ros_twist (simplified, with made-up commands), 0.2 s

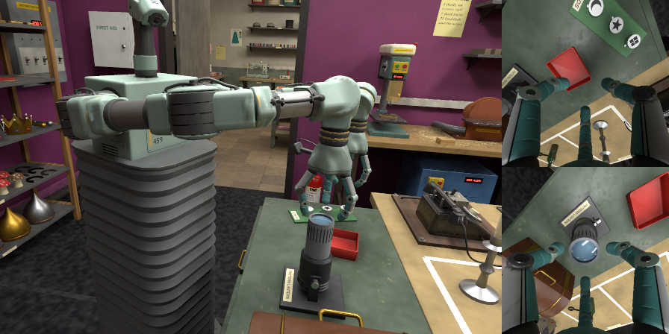R 600 -16 239, 0 0 -100, 71 70 0, 72, tips 0 -45 147, 38 22 147, -38 22 147. L 571 270 207, 0 0 -100, -23 97 0, 56, tips 0 36 147, 31 -18 147, -31 -18 147. Base. Camera 792 -657 566, -49 80 -35, 85 53 4

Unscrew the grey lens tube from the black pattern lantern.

right_twist: {linear: {x: -0.003, y: -0.002, z: -0.103}, angular: {x: 0.00, y: 0.00, z: 0.00}}
right_gripper: {position: 0.066}
right_thumb: {thumb_x: 0.000, thumb_y: 0.014, thumb_z: 0.000}
right_index: {index_x: -0.009, index_y: -0.004, index_z: 0.000}
right_middle: {middle_x: 0.009, middle_y: -0.004, middle_z: 0.000}
left_twist: {linear: {x: 0.000, y: 0.000, z: 0.000}, angular: {x: 0.00, y: 0.00, z: 0.00}}
left_gripper: {position: 0.056}
left_thumb: {thumb_x: 0.000, thumb_y: 0.000, thumb_z: 0.000}
left_index: {index_x: 0.000, index_y: 0.000, index_z: 0.000}
left_middle: {middle_x: 0.000, middle_y: 0.000, middle_z: 0.000}
cmd_vel: {linear: {x: 0.000, y: 0.000}, angular: {z: 0.00}}
